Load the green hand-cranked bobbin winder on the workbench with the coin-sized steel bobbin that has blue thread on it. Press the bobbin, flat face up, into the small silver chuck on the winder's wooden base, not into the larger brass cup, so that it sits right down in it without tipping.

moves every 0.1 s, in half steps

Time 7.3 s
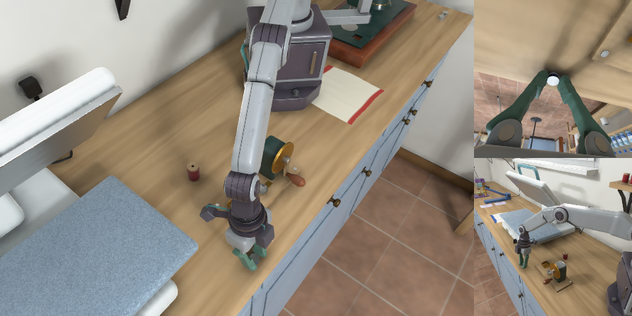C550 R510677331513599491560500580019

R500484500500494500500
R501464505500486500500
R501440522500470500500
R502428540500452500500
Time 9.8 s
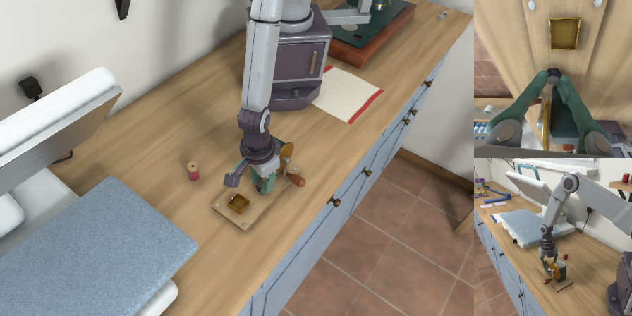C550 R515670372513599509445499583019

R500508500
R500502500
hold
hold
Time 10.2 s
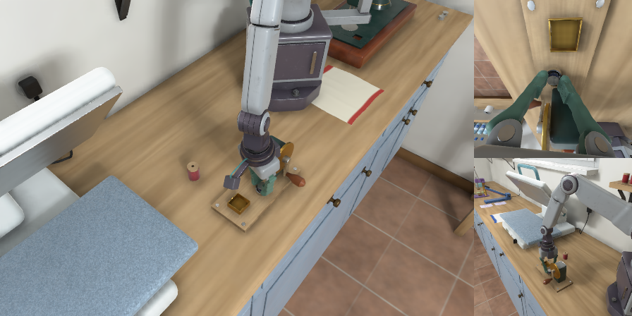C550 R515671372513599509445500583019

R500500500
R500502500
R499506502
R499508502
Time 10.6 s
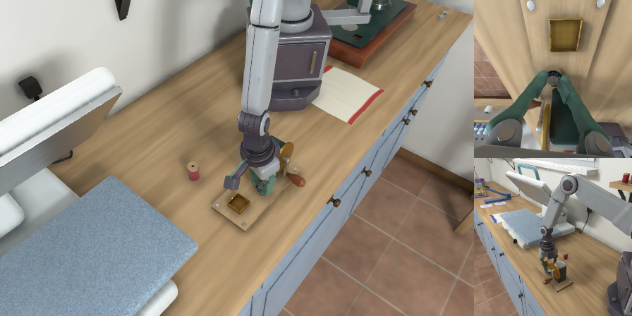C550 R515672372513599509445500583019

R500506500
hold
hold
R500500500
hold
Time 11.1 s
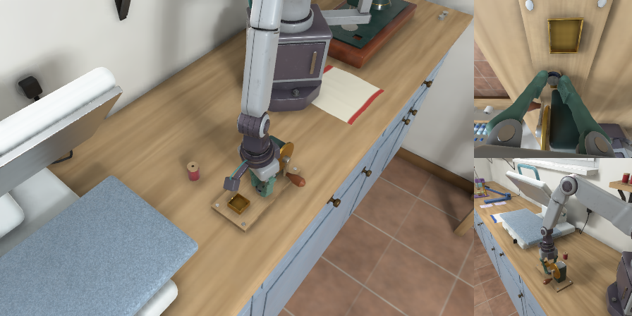C550 R515673372513599509445500583019

R500500500500500500510
R500500500500500500507
hold
hold
R500498500
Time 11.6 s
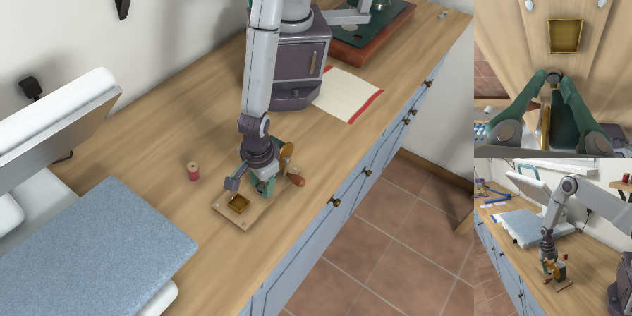C550 R515673372513599509445500583027

R500492500
R501490498499500497500
R504490498500500496500
R506492497503500495500
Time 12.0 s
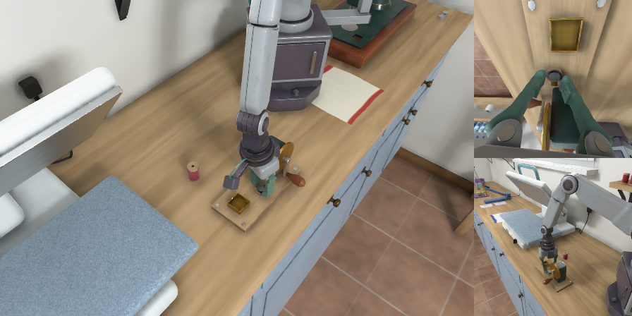C550 R515671372514599509445501583027

R510494494505500496500
R512498495506500494500
R510500494504500493500
R508500493504500493500
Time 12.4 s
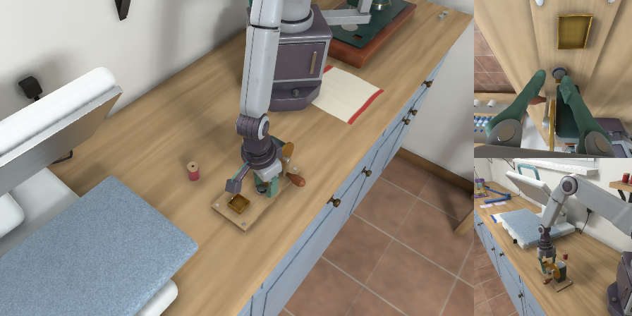C550 R518670371518598512445500583027

R508498493504500493500
R510500494503500495500
R507502495502500497500
R505502499502500497500
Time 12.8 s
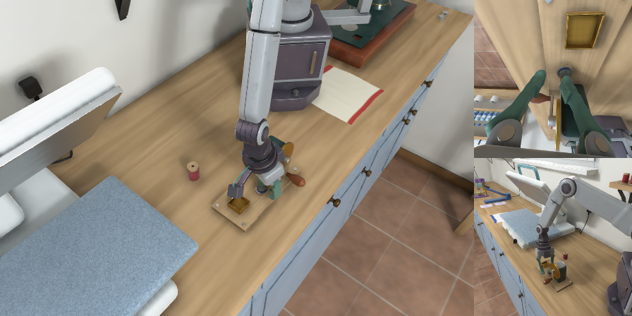C550 R519670370522596515445500583027

R503504499
hold
R500504500
R500504500
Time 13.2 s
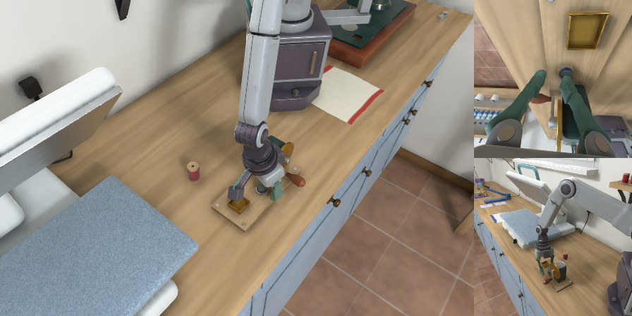C550 R520671370523596515445500583027

R500504500
hold
hold
R494488494
R489470487
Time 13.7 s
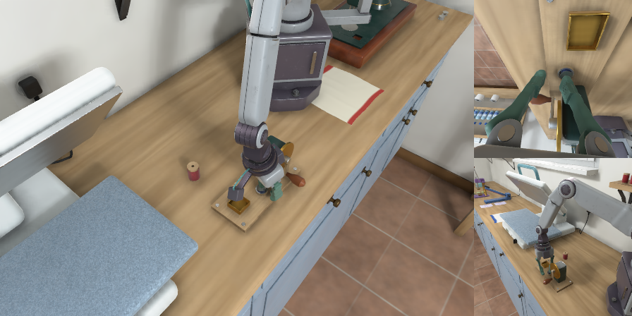C550 R519670369523596515444500583027

R483440478
R478418474
R481418477
R487430483
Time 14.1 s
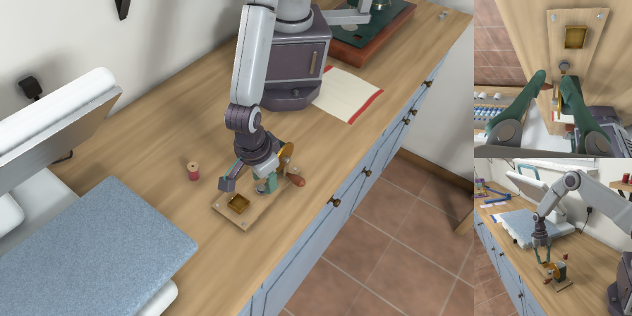C550 R515655364523596515445500583027

R493460492
hold
R500500500
hold
hold
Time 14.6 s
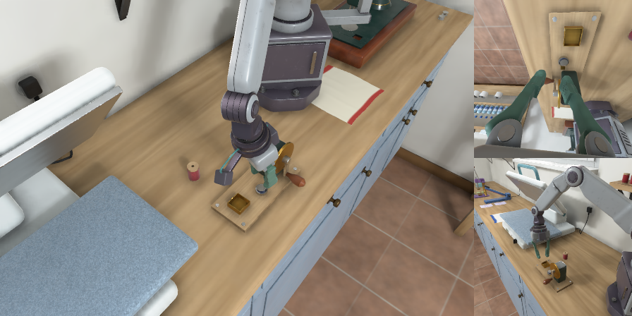C550 R515650363523596515444500583027

hold
hold
hold
hold
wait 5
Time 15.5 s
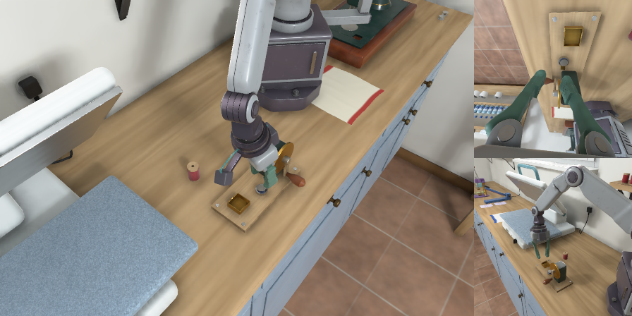C550 R515650363523596515444500583027

hold
hold
hold
hold
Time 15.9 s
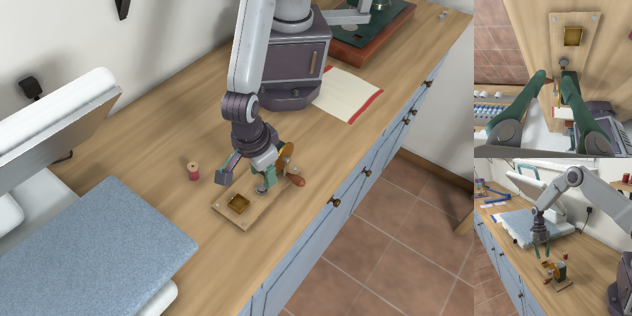C550 R515650363523596515444500583027

done
